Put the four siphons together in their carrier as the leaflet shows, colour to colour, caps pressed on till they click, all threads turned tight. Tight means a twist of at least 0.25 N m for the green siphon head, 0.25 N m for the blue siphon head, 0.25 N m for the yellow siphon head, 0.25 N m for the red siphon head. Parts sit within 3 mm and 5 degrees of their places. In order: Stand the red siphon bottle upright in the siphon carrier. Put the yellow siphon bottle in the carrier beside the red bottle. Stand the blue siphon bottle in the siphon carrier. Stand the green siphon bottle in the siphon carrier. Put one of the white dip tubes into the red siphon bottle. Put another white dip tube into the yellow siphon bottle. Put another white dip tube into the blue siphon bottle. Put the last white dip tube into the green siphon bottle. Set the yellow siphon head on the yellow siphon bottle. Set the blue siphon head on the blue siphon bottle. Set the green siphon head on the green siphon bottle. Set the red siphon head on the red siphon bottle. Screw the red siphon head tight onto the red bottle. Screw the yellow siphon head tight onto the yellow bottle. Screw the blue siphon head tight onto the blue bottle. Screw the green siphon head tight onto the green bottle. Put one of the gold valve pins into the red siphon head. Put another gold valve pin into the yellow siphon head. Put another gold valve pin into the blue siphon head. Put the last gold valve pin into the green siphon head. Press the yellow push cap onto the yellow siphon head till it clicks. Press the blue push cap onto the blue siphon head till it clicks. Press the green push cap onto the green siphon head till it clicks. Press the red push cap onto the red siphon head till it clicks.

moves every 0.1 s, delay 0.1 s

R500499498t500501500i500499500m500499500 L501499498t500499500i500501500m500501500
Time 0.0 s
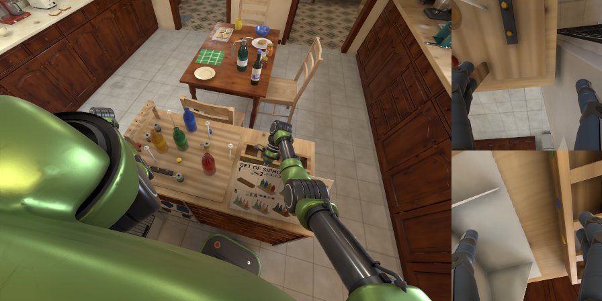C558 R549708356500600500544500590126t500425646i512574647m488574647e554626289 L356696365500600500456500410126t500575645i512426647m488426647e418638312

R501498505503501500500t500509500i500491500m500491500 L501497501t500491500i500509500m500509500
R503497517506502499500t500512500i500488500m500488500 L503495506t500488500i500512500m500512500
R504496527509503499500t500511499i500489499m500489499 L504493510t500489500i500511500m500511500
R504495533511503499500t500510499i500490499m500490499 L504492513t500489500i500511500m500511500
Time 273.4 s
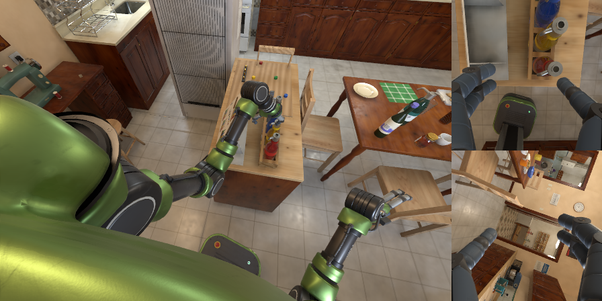C558 R647660293594524525512410541079t500451646i512548647m488548647e549657219 L543654387509594532597499476080t500549646i512452647m488452647e478644310

B502489510
B502492507
B501495504
B500498502
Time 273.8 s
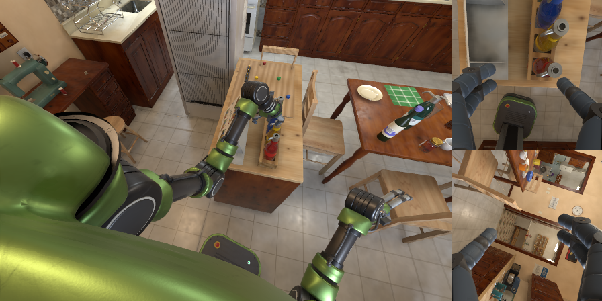C558 R647660293594524525512410541079t500451646i512548647m488548647e550657219 L543654387509594532597499476080t500549646i512452647m488452647e478644310

B500497503
B501492508
B502485514
B502480518
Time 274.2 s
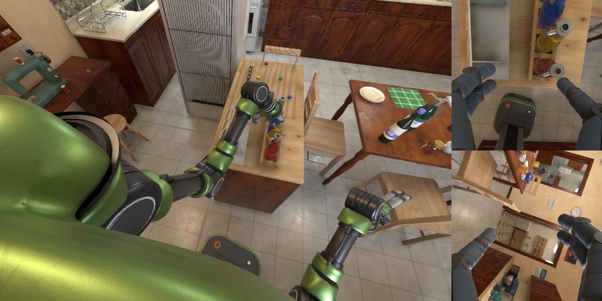C558 R648659293594524525512410541079t500451646i512548647m488548647e551657218 L544654386509594532597498476080t500549646i512452647m488452647e480644310

B502474523
B503469528
B504464533
B504460537
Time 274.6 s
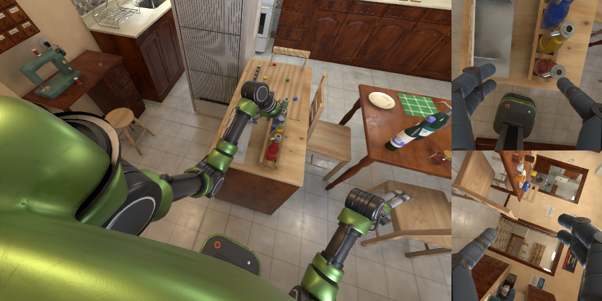C558 R648659293594524525512410541079t500451646i512548647m488548647e549657219 L543654387509594532597498476080t500549646i512452647m488452647e479644311

B505455541
B506451544
B507448548
B507445551
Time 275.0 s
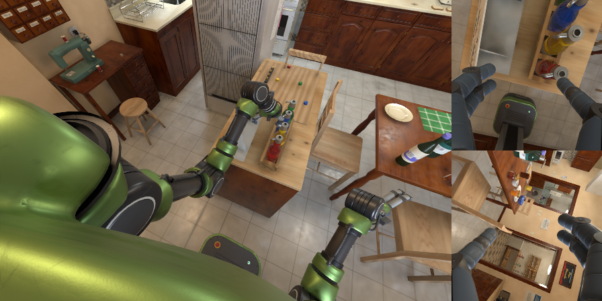C558 R648659293594524525512410541079t500451646i512548647m488548647e548657219 L544654387509594532597498476080t500549646i512452647m488452647e479644311

B507441554
B508439556
B509437558
B509435560
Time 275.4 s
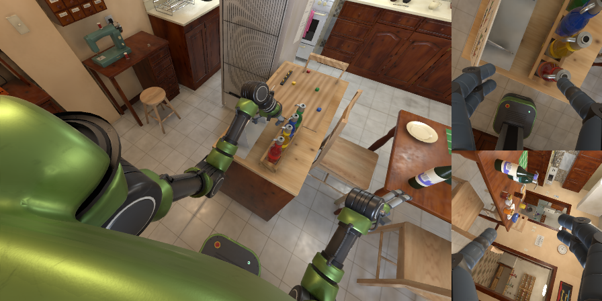C558 R648659293594524525512410541079t500451646i512548647m488548647e547657219 L543654387509594532597498476080t500549646i512452647m488452647e478644312

B508434561
B509434561
B509434561
B509434561
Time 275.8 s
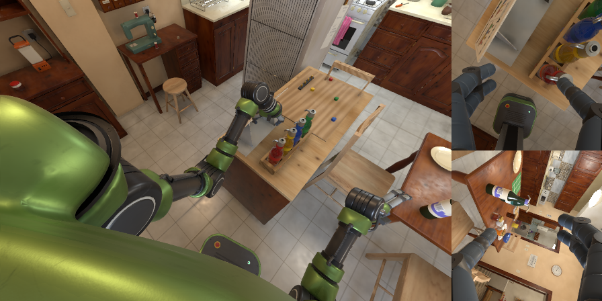C558 R648660293594524525512410541079t500451646i512548647m488548647e547657219 L543654387509594532597499476080t500549646i512452647m488452647e478644312

B508435560
B508436559
B508438557
B508440555
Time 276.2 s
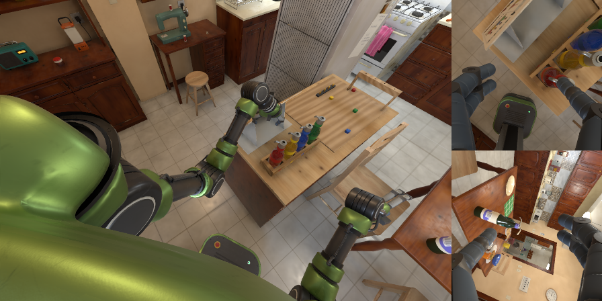C558 R648660293594524525512410541079t500451646i512548647m488548647e547657219 L543654387509594532597499476080t500549646i512452647m488452647e478643312

B508443552
B507446549
B506450546
B505453543
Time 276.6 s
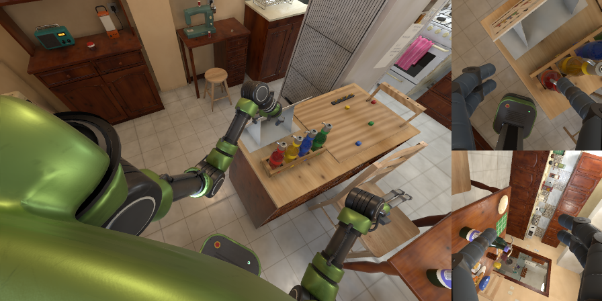C558 R647660293594524525512410541079t500451646i512548647m488548647e547657219 L543654387509594532597499476080t500549646i512452647m488452647e478643312

B505458539
B504462535
B503467530
B503472526
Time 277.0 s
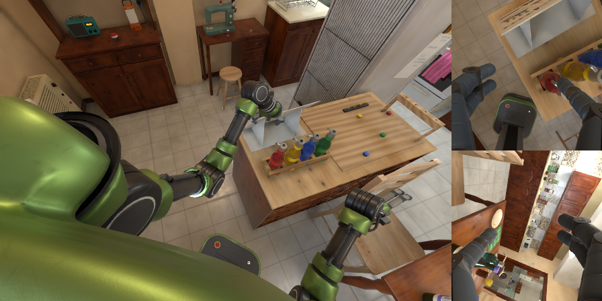C558 R647660293594524525512410541079t500451646i512548647m488548647e548657219 L543654387509594532597499476080t500549646i512452647m488452647e478644311

B502478521
B502483515
B501489510
B500495505
